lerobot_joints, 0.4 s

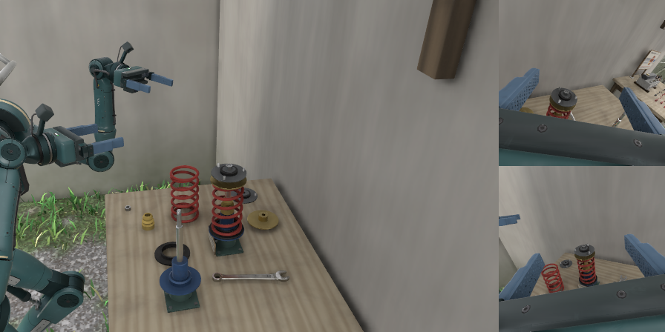R joints 66 62 -13 137 -108 66 32, 405 -183 517, 84 54 -7, 55 -83 11, 110. L joints 59 8 10 117 -134 95 2, 525 188 499, 82 -57 -7, -56 -82 14, 110. Torso joints 301. Base. Camera 537 -1185 1005, 17 85 -49, 98 -17 6
{"right_j1.pos": 66.4, "right_j2.pos": 61.9, "right_j3.pos": -12.9, "right_j4.pos": 137.0, "right_j5.pos": -107.7, "right_j6.pos": 66.3, "right_j7.pos": 31.8, "right_grip.pos": 100, "left_j1.pos": 59.1, "left_j2.pos": 7.8, "left_j3.pos": 10.2, "left_j4.pos": 117.4, "left_j5.pos": -134.0, "left_j6.pos": 95.2, "left_j7.pos": 2.3, "left_grip.pos": 100, "t1.pos": 301.4, "forward.pos": 0.0, "left.pos": 0.0, "turn_left.pos": 0.0}

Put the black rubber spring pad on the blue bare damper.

{"right_j1.pos": 66.5, "right_j2.pos": 61.9, "right_j3.pos": -12.9, "right_j4.pos": 137.1, "right_j5.pos": -107.8, "right_j6.pos": 66.4, "right_j7.pos": 31.9, "right_grip.pos": 100, "left_j1.pos": 59.1, "left_j2.pos": 7.8, "left_j3.pos": 10.2, "left_j4.pos": 117.5, "left_j5.pos": -134.0, "left_j6.pos": 95.2, "left_j7.pos": 2.3, "left_grip.pos": 100, "t1.pos": 301.5, "forward.pos": 15.6, "left.pos": -55.8, "turn_left.pos": 2.2}
